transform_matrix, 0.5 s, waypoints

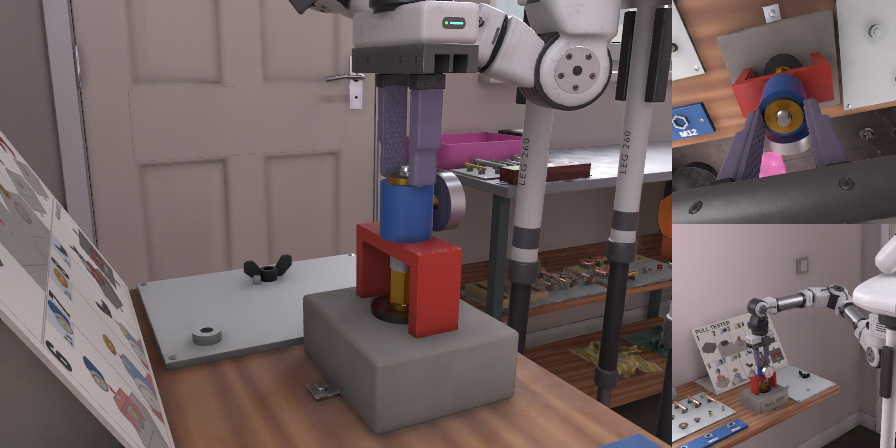R 657 221 179, 0 0 -100, -6 -100 0, 34. Camera 934 616 256, -46 -85 -25, -88 47 0
matrix: 0.998 -0.058 -0.004 0.657 -0.058 -0.998 -0.001 0.221 -0.004 0.001 -1.000 0.179; gripper: 0.034

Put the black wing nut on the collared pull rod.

matrix: 0.998 -0.058 -0.006 0.657 -0.058 -0.998 -0.001 0.220 -0.006 0.002 -1.000 0.190; gripper: 0.039
